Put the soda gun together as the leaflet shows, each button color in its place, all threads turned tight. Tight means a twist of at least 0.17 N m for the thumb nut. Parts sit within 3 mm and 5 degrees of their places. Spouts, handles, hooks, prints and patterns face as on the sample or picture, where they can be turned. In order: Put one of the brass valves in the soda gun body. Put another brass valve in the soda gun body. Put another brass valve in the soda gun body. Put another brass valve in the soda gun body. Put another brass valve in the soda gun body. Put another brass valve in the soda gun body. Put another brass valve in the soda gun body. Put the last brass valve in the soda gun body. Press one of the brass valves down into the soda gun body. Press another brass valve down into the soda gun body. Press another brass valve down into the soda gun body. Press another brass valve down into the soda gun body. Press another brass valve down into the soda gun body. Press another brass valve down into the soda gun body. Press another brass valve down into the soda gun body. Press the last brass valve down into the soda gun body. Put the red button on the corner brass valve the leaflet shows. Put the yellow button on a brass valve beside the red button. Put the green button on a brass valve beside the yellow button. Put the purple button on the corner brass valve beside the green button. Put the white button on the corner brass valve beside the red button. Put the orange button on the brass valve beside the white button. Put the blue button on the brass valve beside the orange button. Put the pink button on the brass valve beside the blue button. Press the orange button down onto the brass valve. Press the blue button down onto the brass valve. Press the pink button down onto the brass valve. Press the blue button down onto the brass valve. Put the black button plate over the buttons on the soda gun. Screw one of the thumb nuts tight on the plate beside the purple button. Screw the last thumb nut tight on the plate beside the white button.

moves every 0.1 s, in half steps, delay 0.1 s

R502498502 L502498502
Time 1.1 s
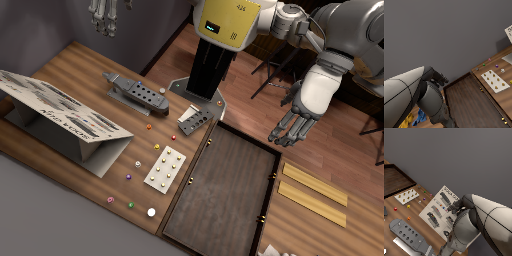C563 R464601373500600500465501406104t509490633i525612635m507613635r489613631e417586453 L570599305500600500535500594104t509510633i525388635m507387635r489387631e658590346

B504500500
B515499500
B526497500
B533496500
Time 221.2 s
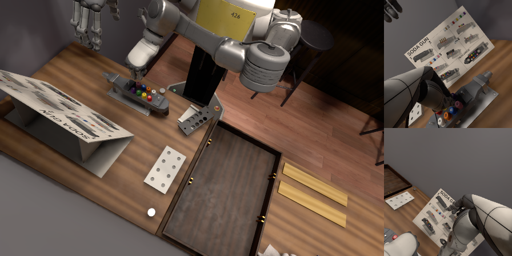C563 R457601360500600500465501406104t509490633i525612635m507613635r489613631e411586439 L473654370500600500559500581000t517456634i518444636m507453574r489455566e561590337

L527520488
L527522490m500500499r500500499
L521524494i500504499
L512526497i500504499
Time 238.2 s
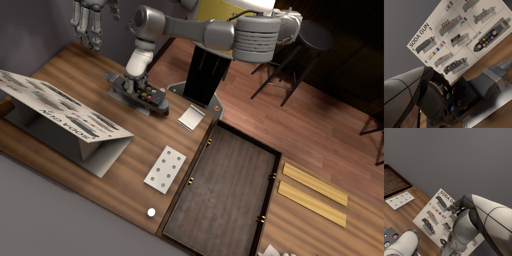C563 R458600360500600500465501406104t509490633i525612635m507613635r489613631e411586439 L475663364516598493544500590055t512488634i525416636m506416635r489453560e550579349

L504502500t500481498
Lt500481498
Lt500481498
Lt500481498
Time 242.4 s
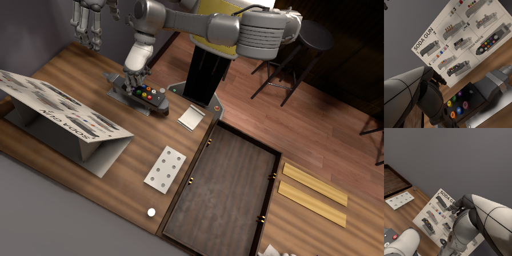C563 R457601360500600500465501406104t509490633i525612635m507613635r489613631e411586439 L475655364516598493544500590067t509506634i516392636m507453581r489457571e552576349

L553464535503484506500t502490500i500506499
L572488547503480510500t502490500i500504498
L578518549503478510500t502490500i500505499
L572550547503476510500t502489500i500508500
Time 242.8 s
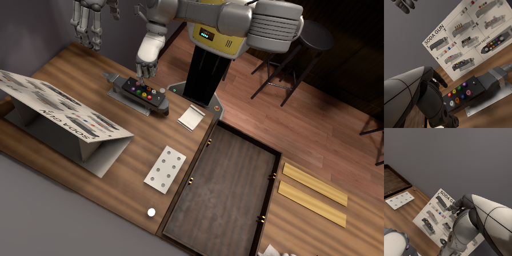C563 R458600360500600500465500406104t509490633i525612635m507613635r489613631e411586439 L485651371511599496534500594049t512492634i516402635m507453581r489457571e557569349

L561574540503476510500t502489500i500510500
L545586530503476508500t502490500i500510500
L532592521503476508500i500510500
L521584512501482508500t500499500i500505500
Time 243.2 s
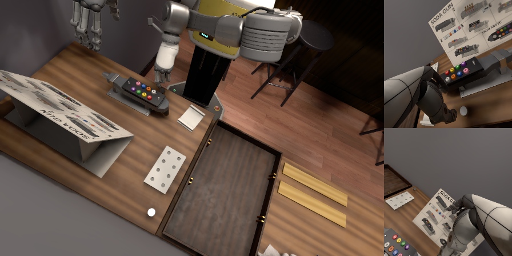C563 R457601360500600500465501406104t509490633i525612635m507613635r489613631e411586439 L496667379503600499517500599030t514479634i516414635m507453581r489457571e554576347

L511564507501490506500t500501500i500505500
L506538503t500500501i500504500e486526503
L504516502t500501500i500501500
Lt500493499i500507499m500500498r500499499
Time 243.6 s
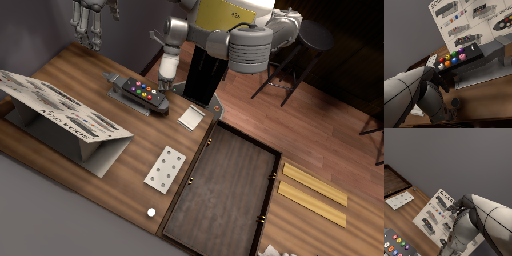C563 R458601360500600501465501406104t509490633i525612635m507613635r489613631e411586439 L498679379500600500510500600026t514479634i516421635m507453581r489457571e550585346

Lt500499500i499500500m499500500r500499500
Lt500493499i500505499m500500499r500500499
L502508500t500502500i500498500m500500501r500500501
L500528500
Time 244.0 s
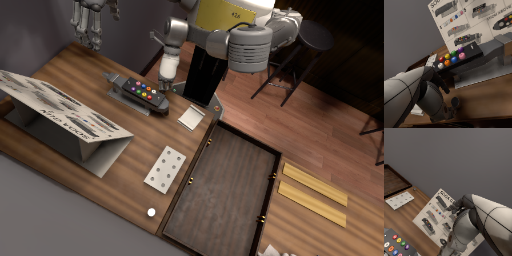C563 R458601360500600500465501406104t509490633i525612635m507613635r489613631e411586439 L498680380500600500510500600019t515474634i516424635m507453580r489456571e549586346

L500536500i500497501
L500530500
L502516500
L504506500
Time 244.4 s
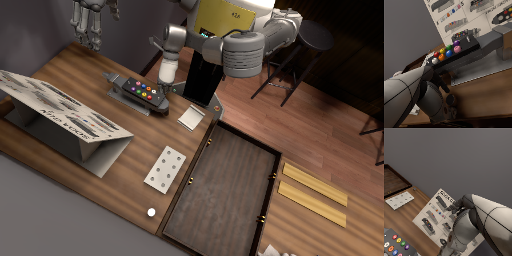C563 R457601360500600501465501406104t509490633i525612635m507613635r489613631e411586439 L497686380500600500510500600024t514477634i516421636m507453580r489456572e548590346

hold
L502498502
hold
hold
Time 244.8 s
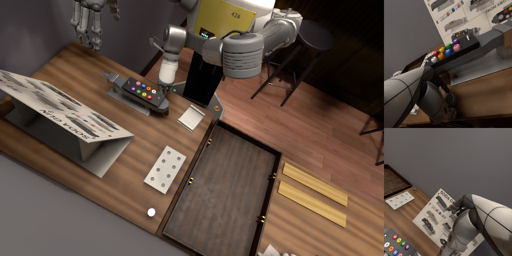C563 R458601360500600500465501406104t509490633i525612635m507613635r489613631e411586439 L497686380500600500510500600024t514477634i516421636m507453580r489456572e547591346

Lt500499501i500502500
Lt501495501i500506500
Lt501495500
Lt501494500i500506500
Lt501495500i500506500
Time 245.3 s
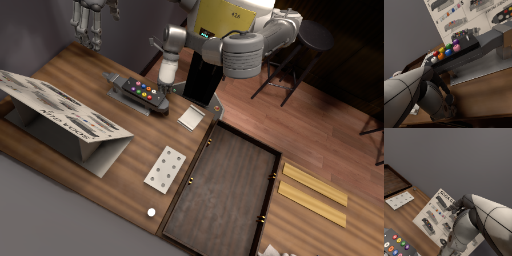C563 R458601360500600500465501406104t509490633i525612635m507613635r489613631e411586439 L497686380500600500510500600016t515472634i517427636m507453580r489456572e547591346

Lt501496500i500506500
Lt501496500i500506500
Lt500497499i500504499r500500499
Lt501490497i501509497m500500498r500500498
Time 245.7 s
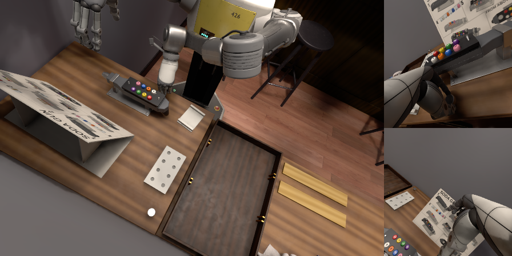C563 R458601360500600500465501406104t509490633i525612635m507613635r489613631e411586439 L497686380500600500510500600011t515470635i516431636m507453580r489456572e547591346

Lt501484495i502515495m500500496r500500497
L502494500t502482494i503517494r500500497
L502476500t501482495m500500497r500500497
L500450500500504500500t501483495i503517494m500500497r500500497
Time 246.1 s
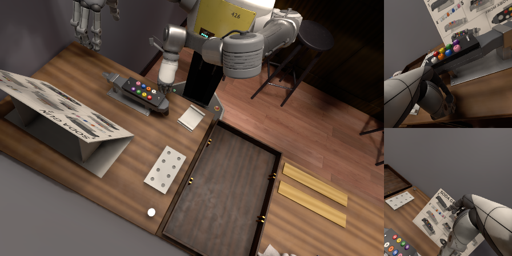C563 R457601360500600500465501406104t509490633i525612635m507613635r489613631e411586439 L497686379500600500510500600009t516468634i517432635m507453577r489456568e547591346

L486422497500508500500t501483495m500500497r500500497
L471404493500512500500t501483495m500500497r500500497
L453402488500516500500t501483495m500500497r500499497e521440512
L437408482498518500500t501483495m500500497r500499497
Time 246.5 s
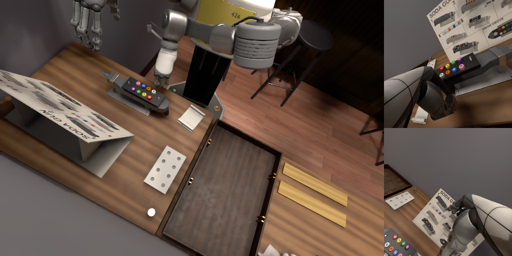C563 R458600360500600500465501406104t509490633i525612635m507613635r489613631e411586439 L493669378500600500517500599010t515468634i517432635m507452573r489456564e552581346

L428414479500516500500t501483495m500500497r500499497
L422422479500516500500t501483495m500500497r500499498
L414444476500516502500t501483495m500499497r500499498
L412470476500516502500t501483495r500499499
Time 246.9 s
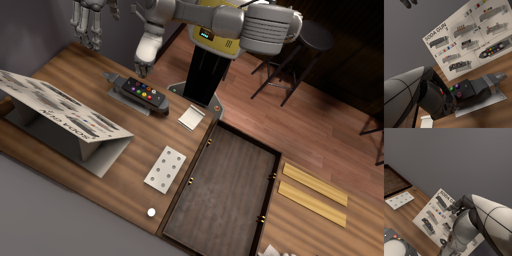C563 R457601360500600501465501406104t509490633i525612635m507613635r489613631e411586439 L476652373501600500529500596010t515468634i517432635m507452569r489454561e554572350

L435506482500510502500t501483495
L467530491500506504500t501483495
L492526497t501483495
Lt501483495
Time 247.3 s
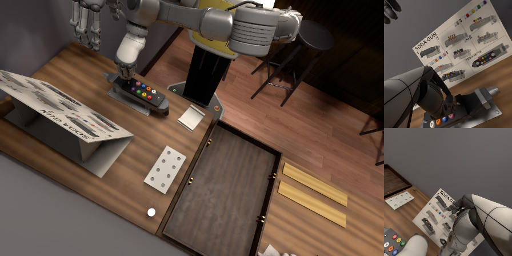C563 R457601360500600500465501406104t509490633i525612635m507613635r489613631e411586439 L464654370501600500535499594010t515468634i517432635m507451568r489454560e549576352

L506500503t501483495
Lt501483495
L502500502t501483495
L500508498t501483495
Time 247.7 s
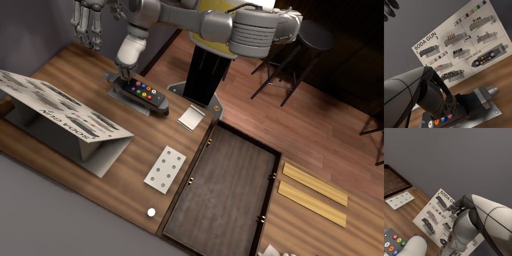C563 R458601360500600500465501406104t509490633i525612635m507613635r489613631e411586439 L464654370500600500535500594010t515468634i517432635m507451568r489454560e548577351

L500516496t501483495
L502518498t501483495
L504516500t501483495
L504514502t501483495e494506503
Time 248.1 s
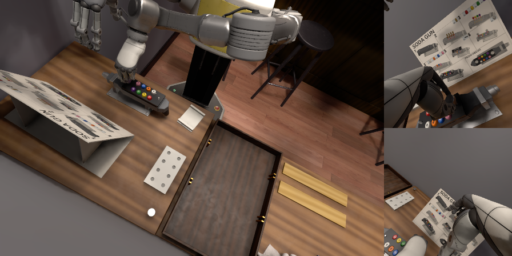C563 R457601360500600501465501406104t509490633i525612635m507613635r489613631e411586439 L464658369500600500535500594010t515468634i517432635m507451568r489454560e548579351

L502512502500508500500t501483495
L502506502500546500500t501483495
L502500500500586500500t501483495
L502500500500608500500t501483495e572520434
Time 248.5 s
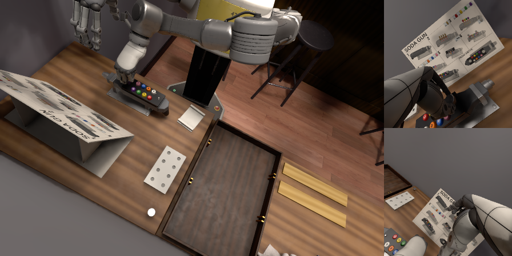C563 R457600360500600500465500406104t509490633i525612635m507613635r489613631e411586439 L464660370500600500555500584010t515468634i517432635m507451568r489454560e550580348

L502500500500604502500t501483495
L502500500500566502500t501483495
L502500500502526502500t501483495i502516495
Lt501483495
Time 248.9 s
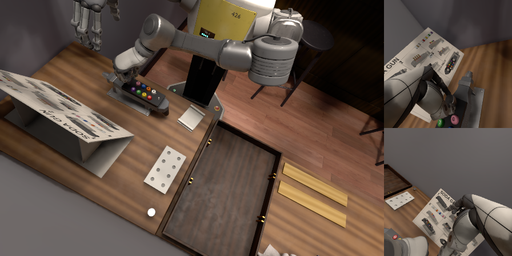C563 R458601360500600500465501406104t509490633i525612635m507613635r489613631e411586439 L464660370500600499592500539010t515469634i517433635m507451568r489454560e562584338

Lt501482495
Lt502477493i503520493
L502500500500500500500t504465486i506531486m500500501r500500501e501518494
Lt505459482i508537481e499540488
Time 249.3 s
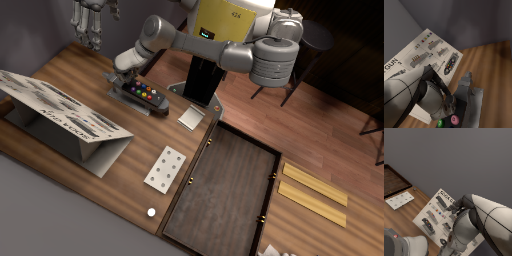C563 R458601360500600500465501406104t509490633i525612635m507613635r489613631e411586439 L464660370500600500592500538010t515469634i517433635m507451568r489454560e563585337

Lt504464485i506533484e501548484
L506500501t501485495i502514495m500500499r500500499
L512500503t500501500i500499500m500500499r500500499
L515498507500488500500
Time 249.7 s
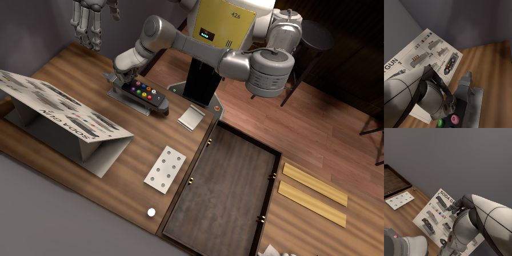C563 R458601360500600500465501406104t509490633i525612635m507613635r489613631e411586439 L464660370500600500592500538010t516468634i517432635m507451568r489454561e564591335

L519496512500472500500t500502500i500501499
L512498523500462500500t500503500i500503499
L503498536500460500500t499504500i500505499
L506498543500460498500t499506500i501503499m500501503r500501502e448480541
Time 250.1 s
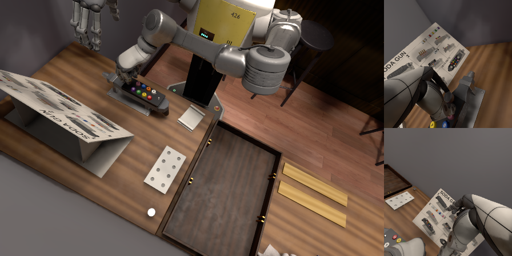C563 R457601360500600501465501406104t509490633i525612635m507613635r489613631e411586439 L465659372499600500583501556017t515470634i515422636m507452567r489454560e561590336

L520500544498460498500m500501506r500501506e456472540
L531500529498460498500i501506498m499500507r500503507e469478531
L533500509500460500500m499500507r500502507e480488520
L527498488500460500500m500500506r500501505
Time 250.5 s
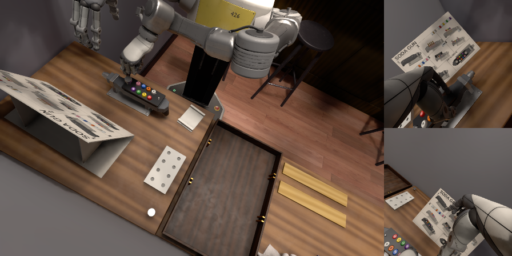C563 R457600361500600500465500406104t509490633i525612635m507613635r489613631e411586439 L469660380500600500563500577020t514475634i517426635m507452574r489456567e553586343

L520498480500460498500m500500502
L503500472500460498500i499498500m500500502r500500502
L485500468498460500500i499497501m500500502
L470498477498462500500i499496501
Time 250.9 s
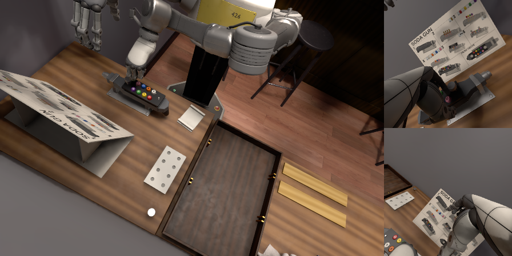C563 R458601360500600501465501406104t509490633i525612635m507613635r489613631e411586439 L470660374500600500535500594019t514475634i516428634m507453579r489457571e549585347

L463498492500466500500i499495501
L461498510500478500500i500497501
L464498521
L481498534i501503500
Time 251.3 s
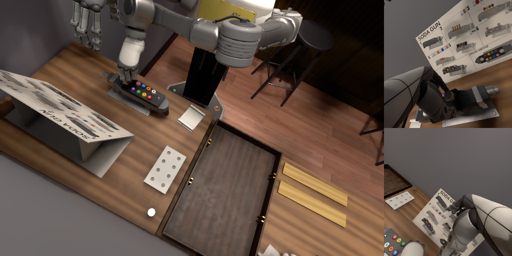C563 R457601360500600501465501406104t509490633i525612635m507613635r489613631e411586439 L463660373500600500518500598023t514475634i515419636m507453580r489457571e543587352

L502498544i501505500
L521498538i501507499
L538500524500500500500i500510499e506488499
L546500502i499507499e517490486
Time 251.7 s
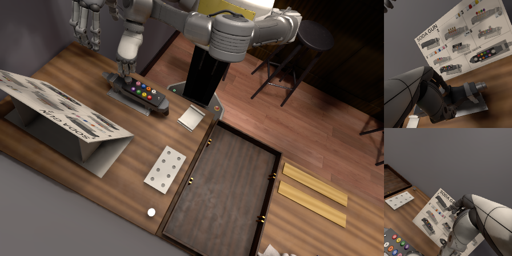C563 R457601360500600500465501406104t509490633i525612635m507613635r489613631e411586439 L464660381500600500519500598020t514476634i518426635m507453580r489457571e540586356

L544498484i498501500
L525500466i498499500
L502500456i498498500
L481498468i499497500
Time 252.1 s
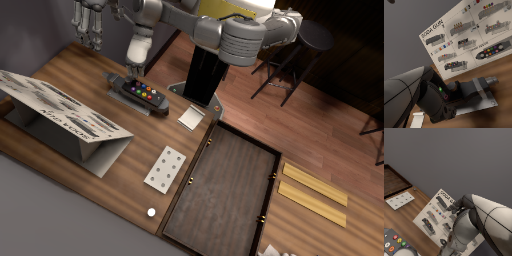C563 R458600360500600501465501406104t509490633i525612635m507613635r489613631e411586439 L470660376500600500518500598019t514476634i516428635m507453580r489457571e544585352

L469498489i500496500
L463498509i500497500
L466498521
L481498534i501503500
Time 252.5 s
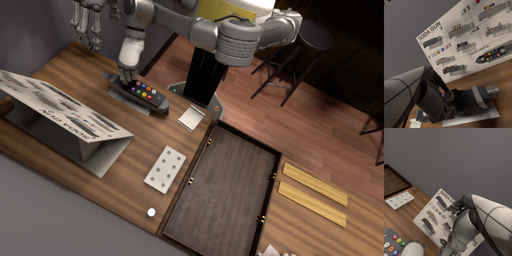C563 R457601360500600501465501406104t509490633i525612635m507613635r489613631e411586439 L462660374501600500518500598023t514475634i515419636m507453580r489457571e541587354

L502498544i501505500
L522500540i501507499
L538500526i500509499
L546498502i499506499e518490484
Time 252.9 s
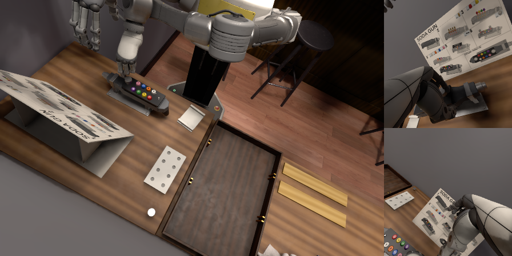C563 R457601361500600500465501406104t509490633i525612635m507613635r489613631e411586439 L464660381500600500519500598020t514476634i518426635m507453580r489457571e540587355

L544498484i498501500
L525500468
L504502458i498498500
L491498467i499497500
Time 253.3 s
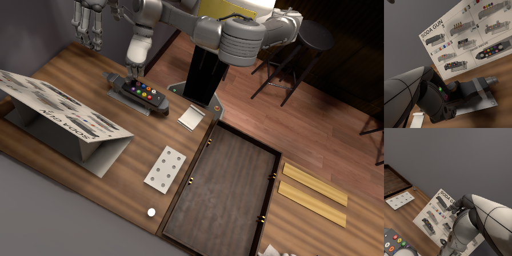C563 R458601360500600501465501406104t509490633i525612635m507613635r489613631e411586439 L470660374500600500518500598019t514476634i516428635m507453580r489457571e545586351

L487498487i500496501
L492498501i500496501
hold
hold
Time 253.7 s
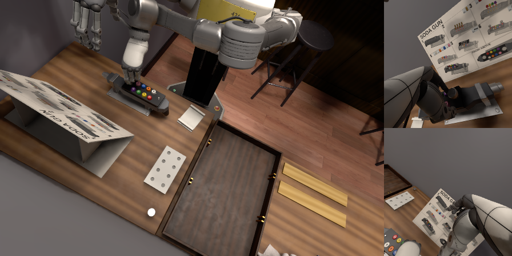C563 R458601360500600500465501406104t509490633i525612635m507613635r489613631e411586439 L468660373500600500518500598022t514475634i515422636m507453580r489457571e545586351

hold
L492500501i501501500
L480500502
L473500512i501502500
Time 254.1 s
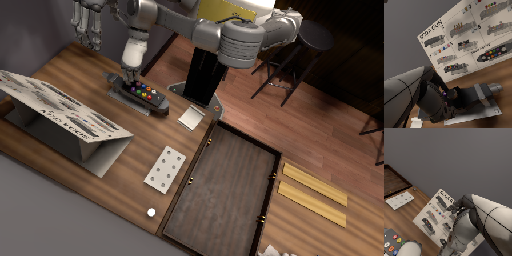C563 R458601360500600501465501406104t509490633i525612635m507613635r489613631e411586439 L466660372500600500518500598023t514475634i516421636m507453580r489457571e544586351

L472498521i501504499
L487498535i501506499
L504498545i501507499e483512514
L517498536i500508499e491512505
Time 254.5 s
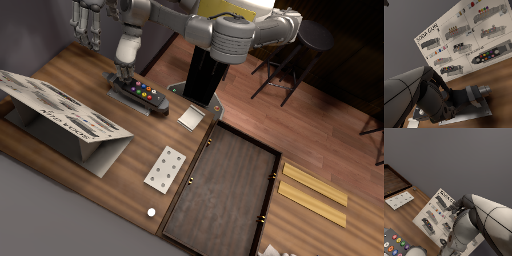C563 R457601360500600501465501406104t509490633i525612635m507613635r489613631e411586439 L461660377500600500518500598024t514476634i517418636m507453580r489457571e540587355

L522498520i499509499
hold
Li499499500
Li499497500
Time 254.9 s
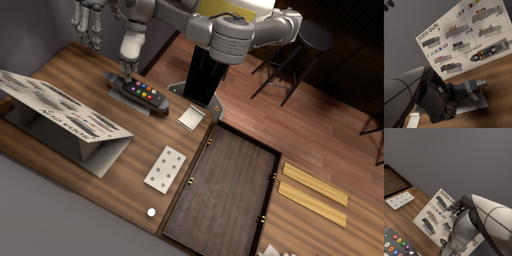C563 R458600360500600501465501406104t509490633i525612635m507613635r489613631e411586439 L464660381500600500518500598020t514476634i517426635m507453580r489457571e539588355

L502500502
Li500497501
L514498501i500497501
L522498498
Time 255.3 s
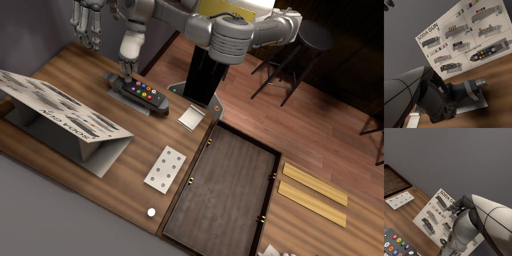C563 R457601360500600500465501406104t509490633i525612635m507613635r489613631e411586439 L464660381500600500519500598020t514475634i517425635m507453580r489457571e539588355

L531500489i499497500
L534500477i499496500
L521500464i499494500
L502500454i499492501
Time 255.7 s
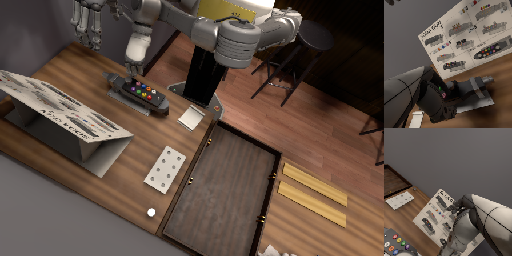C563 R458600360500600500465500406104t509490633i525612635m507613635r489613631e411586439 L470660378500600500519500598019t514475634i517428635m507453580r489457571e543588352

L489500467
L485500487i499493501
Li499500500
Li500503500
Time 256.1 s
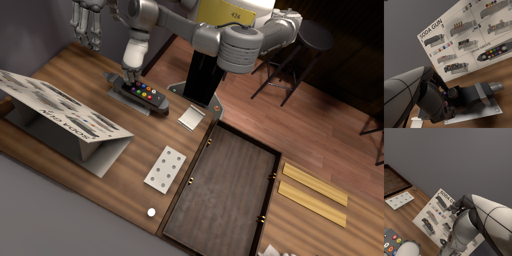C563 R457601360500600501465501406104t509490633i525612635m507613635r489613631e411586439 L467661372501600500518500598023t514475634i516419636m507453580r489457571e544589350

hold
Li501504500
L500498502i501505499
L490498503
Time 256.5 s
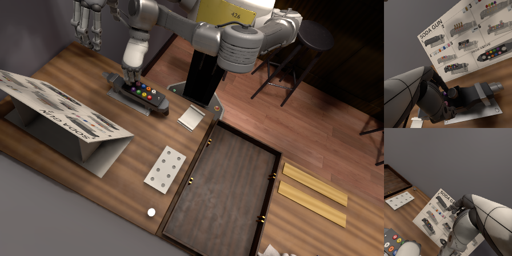C563 R458600360500600500465501406104t509490633i525612635m507613635r489613631e411586439 L467660372500600500518500598022t514476634i516421636m507453580r489457571e545589350

L482498504
L473498512i501505499
L472498521i501506499
L484498537i501508499
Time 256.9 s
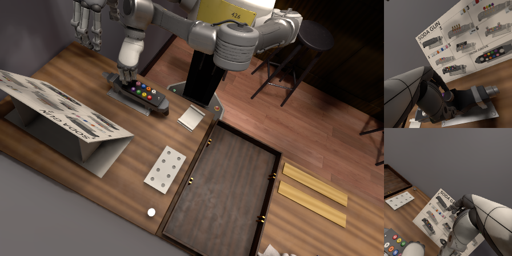C563 R458601360500600501465501406104t509490633i525612635m507613635r489613631e411586439 L463660373501600500518500598023t514476634i516419636m507453580r489457571e542589352

L502498546i501509499
L517498538i501510499
L522498522i500511498
L515496507i499500500
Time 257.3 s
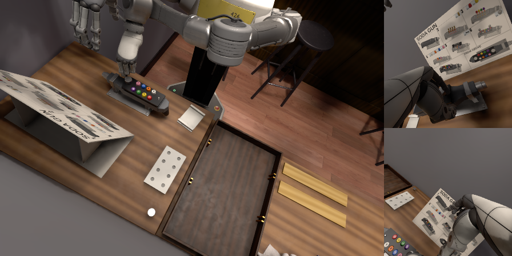C563 R457600360500600500465501406104t509490633i525612635m507613635r489613631e411586439 L463660381500600500519500598019t514476634i517427635m507453580r489457571e539590355

Li499496501
Li499495501
hold
L504498500
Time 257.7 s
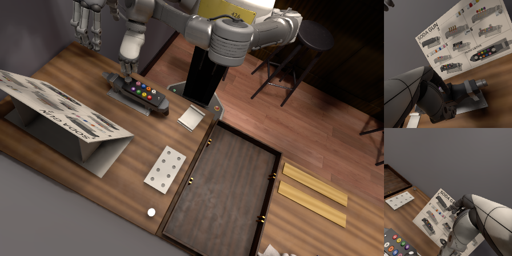C563 R457601360500600501465501406104t509490633i525612635m507613635r489613631e411586439 L464660381500600500518500598020t514475634i516426635m507453580r489457571e539589355

L514498501i500497500
L522500500e509494493
L531500491i499496500
L534498477i499495501
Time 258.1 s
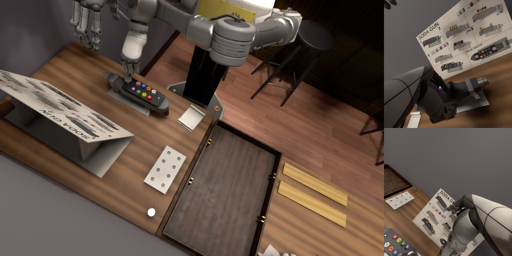C563 R457601360500600500465501406104t509490633i525612635m507613635r489613631e411586439 L466660381500600500519500598020t514475634i517426635m507453580r489457571e540589354

L522500462i498494501
L502500454i498493501
L489500467i499492501
L487500489
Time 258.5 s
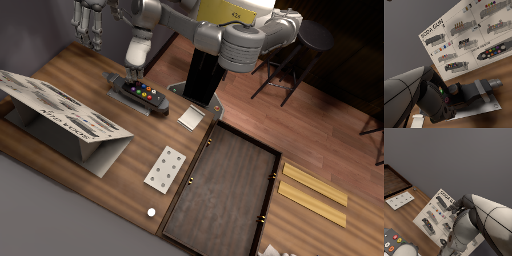C563 R458601360500600501465501406104t509490633i525612635m507613635r489613631e411586439 L469660373500600500518500598022t514475634i515422635m507453580r489457571e545588349

L494498501i500501500
L500496504i501503500
Li501504500
Li501505500
